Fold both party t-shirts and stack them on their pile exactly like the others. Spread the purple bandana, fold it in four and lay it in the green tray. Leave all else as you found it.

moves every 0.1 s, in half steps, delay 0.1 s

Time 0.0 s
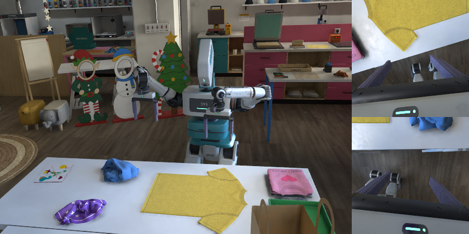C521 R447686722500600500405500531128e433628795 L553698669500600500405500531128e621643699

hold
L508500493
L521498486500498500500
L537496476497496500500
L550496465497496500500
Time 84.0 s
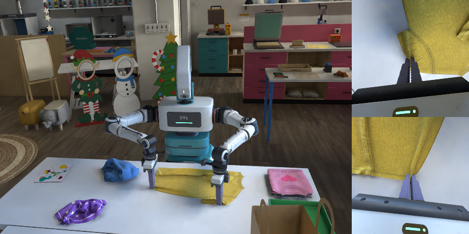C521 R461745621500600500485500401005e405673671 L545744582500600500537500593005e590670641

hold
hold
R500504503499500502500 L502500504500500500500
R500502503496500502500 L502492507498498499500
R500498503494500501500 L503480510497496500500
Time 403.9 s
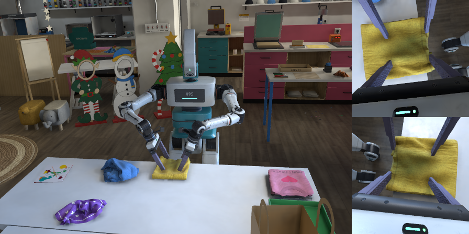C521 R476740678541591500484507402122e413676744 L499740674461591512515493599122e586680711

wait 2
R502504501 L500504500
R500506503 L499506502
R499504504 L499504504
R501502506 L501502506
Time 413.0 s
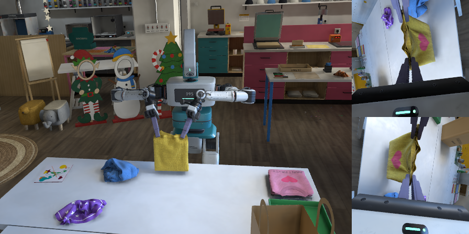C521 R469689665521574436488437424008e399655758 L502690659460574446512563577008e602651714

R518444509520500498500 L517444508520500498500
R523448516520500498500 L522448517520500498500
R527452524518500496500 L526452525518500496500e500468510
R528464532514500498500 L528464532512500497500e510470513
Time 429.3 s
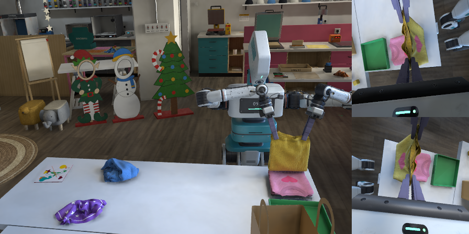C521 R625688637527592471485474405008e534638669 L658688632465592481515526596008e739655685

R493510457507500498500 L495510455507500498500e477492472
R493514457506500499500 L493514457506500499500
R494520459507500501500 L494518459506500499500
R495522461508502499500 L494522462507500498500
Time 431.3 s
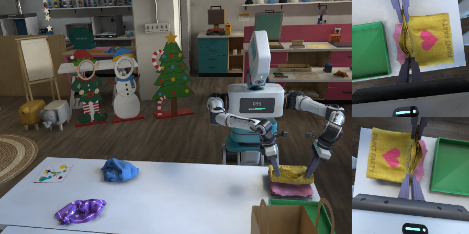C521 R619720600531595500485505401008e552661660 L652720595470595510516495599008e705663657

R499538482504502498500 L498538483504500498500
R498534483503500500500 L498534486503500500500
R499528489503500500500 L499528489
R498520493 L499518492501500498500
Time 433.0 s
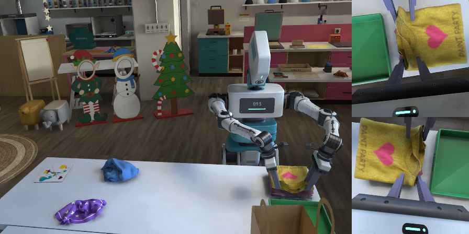C521 R618730596532595504484509402040e562667660 L651730591471595513516491598040e694667653

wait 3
R500500497497500500506 L500500497499500502506
R499500492494500501500 L501500493496500502500
R497500485492500501517 L498500486492500501517
R499498479488500503500 L496500479486500502500
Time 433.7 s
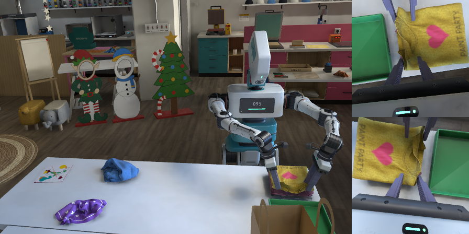C521 R618730595531595501484506401054e561667660 L651730590470595511516494599055e695667654

R497498472483500502500 L494500472483500502500
R496500466482500501500 L496500466483500502500
R493500464480500502503 L496498464482500504503
R496498464482500504500e492488501 L496498464480500502500
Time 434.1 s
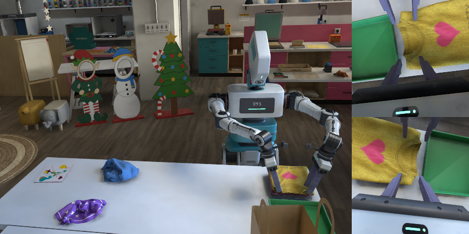C521 R617730588530595489484493402060e558667660 L650730583469595499516506599060e697668654

R496492469483500502500 L496492469482500504500
R495482473486500502500 L495482473485500503500
R496474482489500501500 L498474480489498501500
R500468487490500503500 L497468488492500501500
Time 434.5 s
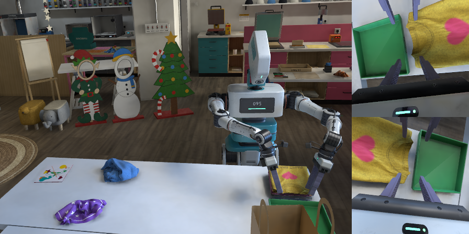C521 R616727582528593478484482403060e556665660 L649727577467593487516519597060e700668655

R499466494493500502500 L499466494493500502500
R500466500e496490502 L501466498e512478504
R499466502497500500500e492484501 L500466503497500500500
R501466506e492476501 L501466506
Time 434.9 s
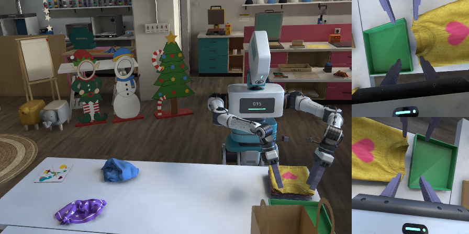C521 R616720581527593474485477404060e555662660 L649719576466592483515523596060e702664656

R501466508 L501468508
R501470511498500499500 L501470511500500500500
R502470514 L502468514497500500500
R502470517 L502470517
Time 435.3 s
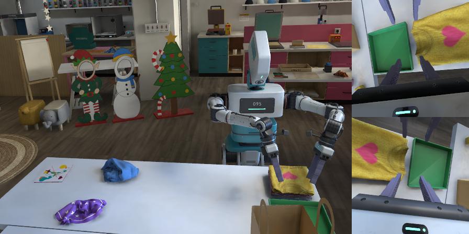C521 R616712583527592472484476404060e552657661 L649712578466592482515524596060e704660657

R505470519499500502500 L502472520
R504474521 L504474521500500500500
R501478521 L504476521
R501480521498500499500 L504480521500500500500
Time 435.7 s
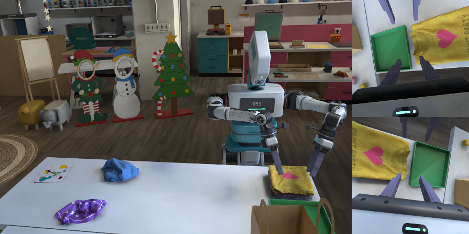C521 R617706587526592471485475405060e549654661 L650706582466592481515525596060e709658659

R504484518 L501484518
R503488512 L502488514
R504494508 L501492508
hold
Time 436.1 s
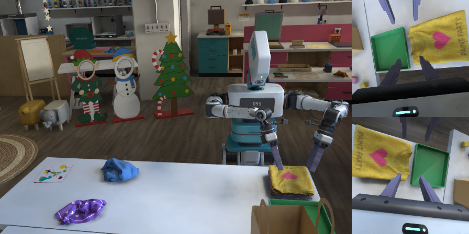C521 R618703591527592470484474405060e546652662 L651703586466592481515526596060e712657661

R499500502
hold
R500500500
R493498499 L500500503499500502500
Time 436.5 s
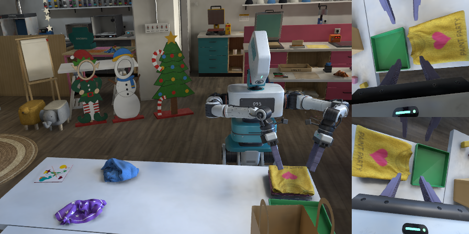C521 R618703591527592471484474405060e545651662 L651703586466592481515525596060e713657661

R478496498499498502500 L501494508
R461492495497498500500 L500488516498500503500
R442488493496498499500e451492510 L500482523496500505500
R431486491496498499497 L503478528496500505497
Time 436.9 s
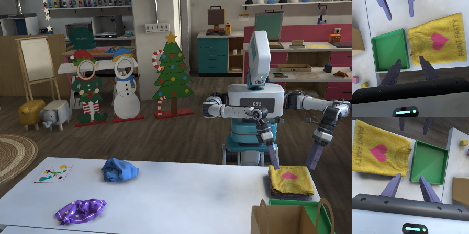C521 R611701590527591470485473405060e542651663 L651701588464591479515527595060e715657662

R421484491496498499500 L504474531496500505497
R416486490496498499500 L503474532496500505500
R415484489494498501500 L503474532498500506500
R416484490496496502500e449498523 L503474532498500506500
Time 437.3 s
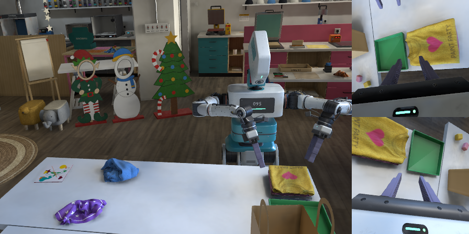C521 R593698588528590466487469406057e528651667 L652695595461589476513531594057e722656667

R416484490497496500500e452494526 L503474532495500506500
R413484491496498499500 L503474532495500506500
R413484491494498501500 L503474532498500506500
R416484490494498501497 L503474532498500506497
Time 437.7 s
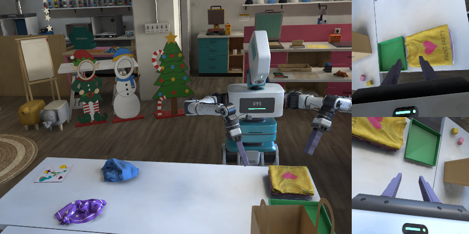C521 R574694587529589464489465407057e517651672 L652689602457586473511535593057e729656672

R416482490494498501500 L504474534498500506500
R415482489494498501496 L504474534498500506500
R415484489496498499500 L503474532495500506500e522492527
R416486490496498499500 L503474532495500506500
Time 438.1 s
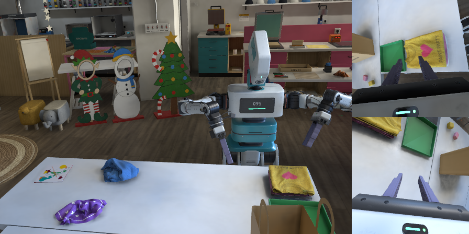C521 R556690584530587460491461408053e509652677 L653683610453583471509538592054e734656678

R416484490494498501500e479498517 L503474532498500506500
R419484490494498501500e483494515 L501476531498500506497
R426486490494498501497e487496513 L502478530496500505500
R439488493496498499500 L503482522498500503500
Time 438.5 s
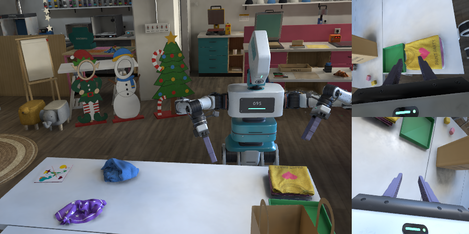C521 R537687583531585458492458410050e504652681 L654678617449580468507541591051e739655684

R454490494497498500500 L502486517498500503500
R471494495 L501492511
L501496506
hold
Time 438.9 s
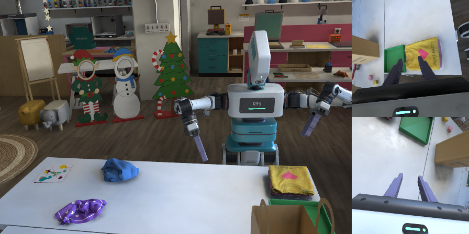C521 R529685582531584457494456410050e504652682 L654675620448578466506543590051e741655687

R500500500
hold
B500500502
B499500508
B498500517
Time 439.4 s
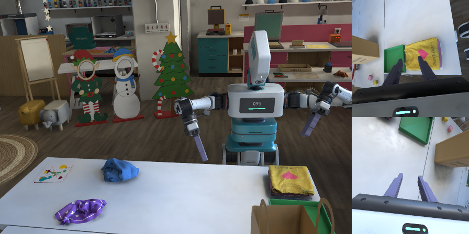C521 R529685581531585457494456410050e504652682 L654675620448579467506542590051e741655687

B497500526
R503500500 B496500534
L503500500 B496500542
B495500550
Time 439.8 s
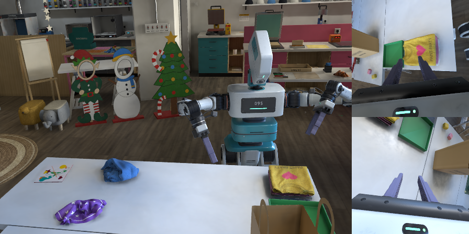C521 R542685576534585459501456410050e509652675 L664675625451579463499542591051e745655698

R501500498 B494500557
B493499562
B493499567
R502500501 B492499572
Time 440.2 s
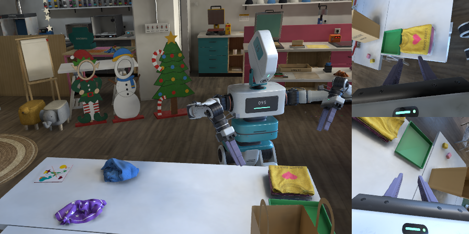C521 R572685568541585466516456411050e523652660 L684675637458579455484542589051e751655723

L502500501 B492500576
B492500578
B491499579
B491499580
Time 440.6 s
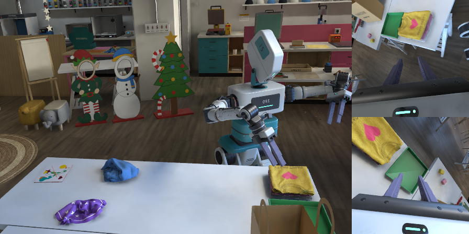C521 R614685567548585476536456418050e546652644 L707675659469578446464542583051e753655758

B491499580
B492500578
B492500576
B492499572
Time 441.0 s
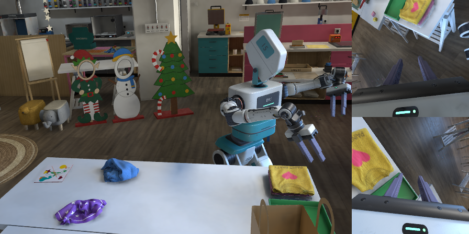C521 R658685575552585489555457429050e572652633 L725675688483578440444542571051e746655795

B493499568
B494500563
B494500557
B494500550
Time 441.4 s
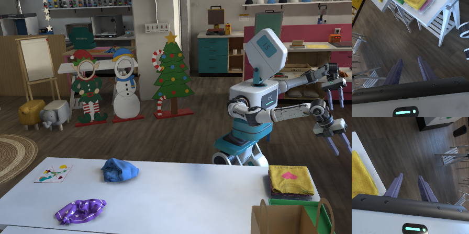C521 R693685591553585500569457442050e597652629 L735675715496578438430542558051e732655824

R497500498 L498500499 B495500543
B496500535
L500502497 B497500527
R498500499 B498500519
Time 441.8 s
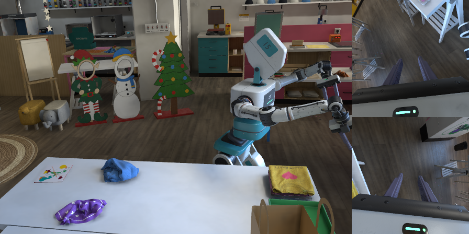C521 R713685605553585507576456452050e613652630 L738675734505578438423542548051e720655841

B499500510
R497500498 L500500497 B498500503
B491500499
B481500499
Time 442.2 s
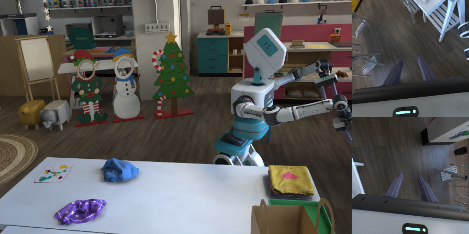C521 R718685609552585509578456455050e617652630 L739675739507579439421542545051e717655846

R499496502 B470500500
B460500500
L499498502 B452500500
B446500500
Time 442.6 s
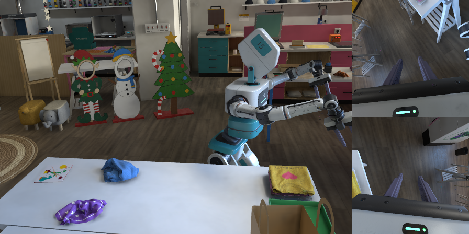C521 R708685615552585509578457455050e606652637 L728675744507579439421542545051e706655851

B441500500
B437500500
B434499500
B434499500
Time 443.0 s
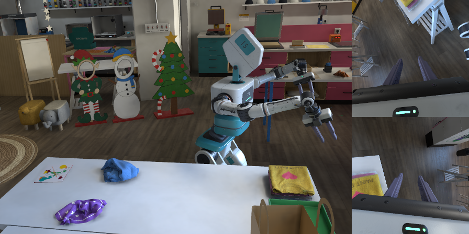C521 R685685628553585509578456455050e584652650 L706675757507579439422542545051e684655864

B435500500
B438501500
B442500500
B448500500
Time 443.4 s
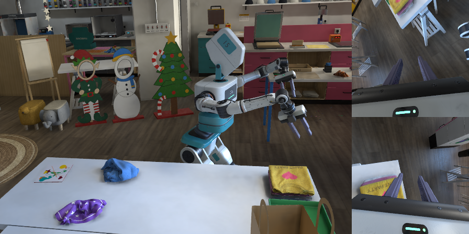C521 R660685642553585509578456455050e559652664 L680675772507579439422542545051e659655879

B455500500
B463500500
B472500500
B482500500
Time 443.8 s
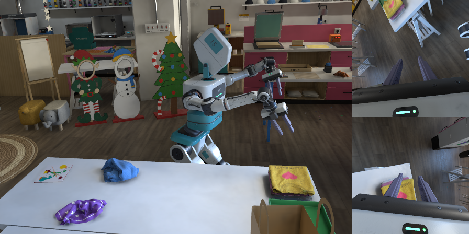C521 R642685653553584509578456455050e541652674 L662675783507578438422543545051e641655889

B492500500
B499500497
B500500491
B499500482
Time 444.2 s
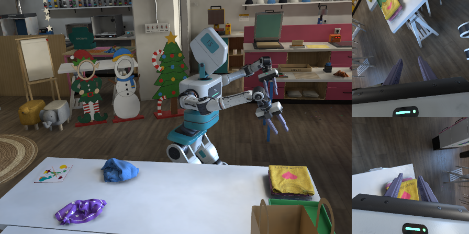C521 R637685655553585509578456455050e536652677 L658675784507579438422543545051e637655892

B498500474
R497500498 L498500499 B498500467
L500500497 B497500460
L500500497500502500500 B497500452
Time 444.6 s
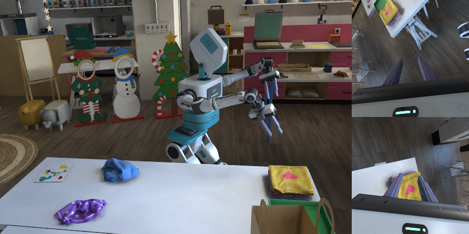C521 R625685647553585505574456449050e526652677 L656675775502579438425542551051e643655883

B497500446
R498500499 B497500440
L500500500 B496500435
B496500431
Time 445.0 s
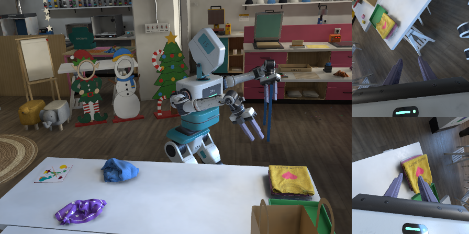C521 R596685634553585496565456438050e503652680 L648675755491579439435542563051e653655864

B496500427
R500500500 B496501424
B496501422
R499500502 B496500420
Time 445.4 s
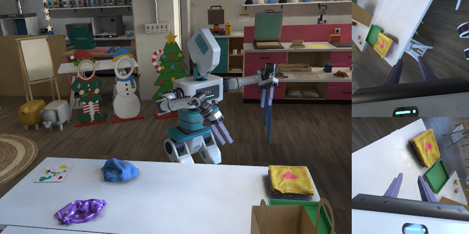C521 R554685625551585484549456425050e474652690 L631675731478579442451542576051e661655836

L498500499 B495500419
R498500499500502500500 B495500419
B496500420
R502500501500500500500 B496501422
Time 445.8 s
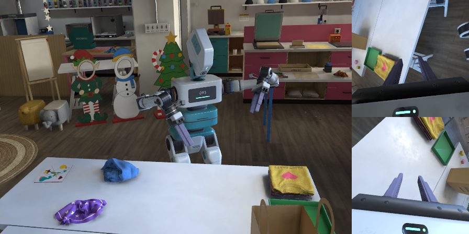C521 R506685626545584472528456415050e445652709 L607675709464579450472542586051e662655804

B496501425
B496500428
L502498501 B496500431
B496500436
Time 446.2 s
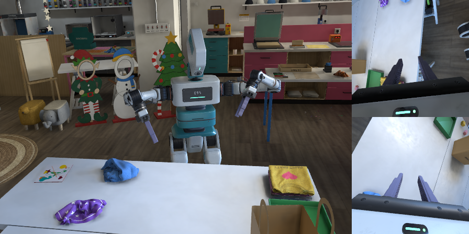C521 R463685637538584462507456410050e423652732 L581675695453579459492542590051e656655774

B497500441
R503498500 B497500447
B497500454
L502500501 B498500461
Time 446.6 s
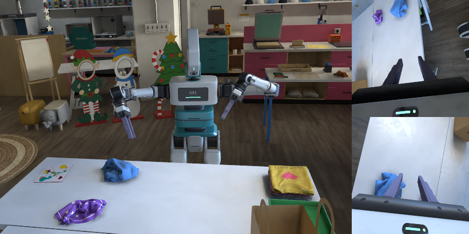C521 R432685653530584455491456411050e409652754 L558675688447579469509542590051e647655752

R501500498 B499500468
B499500476
B499500483
R503500500 L503500500 B499500491
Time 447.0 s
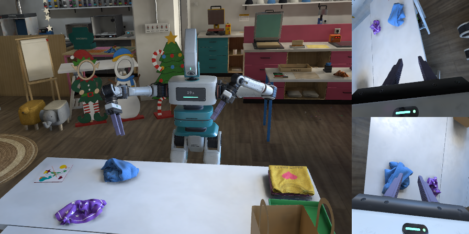C521 R416685664525584453482456412050e404652767 L545675686444579474518542589051e640655741

hold
hold
hold
hold
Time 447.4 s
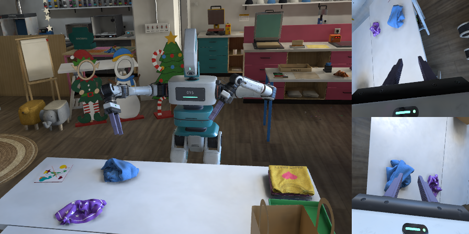C521 R414685666524584452480456412050e404652769 L544675686443579475520542588051e639655739

R489508504502500501500
R477516507505500504500
R464526510508500503500
R455532513509498505500
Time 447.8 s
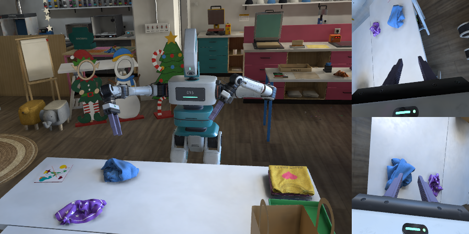C521 R411687667523586454481457412050e404653769 L544675686443579475520542588051e639655739

R445538515509498507500
R441542517511498509500
R444540517511500509500
R450534515509500507500
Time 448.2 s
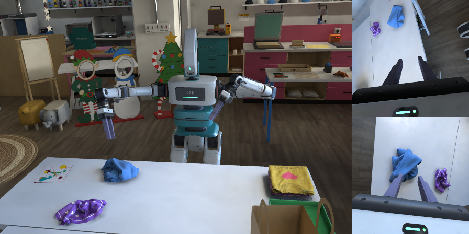C521 R400695670520590461484463408050e405654767 L544675686443579475520542588051e639655739

R461526510509500505500
R474520507506500505500
R485510503
R493502502502500501500
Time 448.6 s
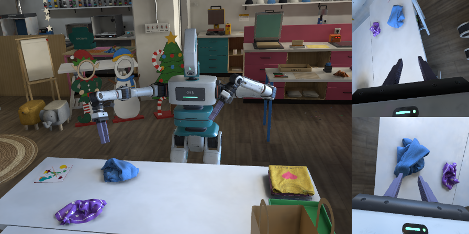C521 R392701673517593467486469406050e408655763 L544675686443579475520542588051e639655739

hold
hold
R498504503501506498503
R494510508502512497507
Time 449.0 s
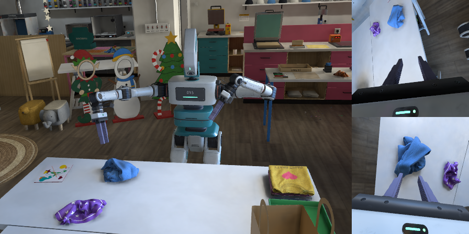C521 R391701673516593467486469406050e409655763 L544675686443579475520542588051e639655739

R489520511502516497500
R487526513502520494513
R486532515503526492500
R487538513506530492505e483512522
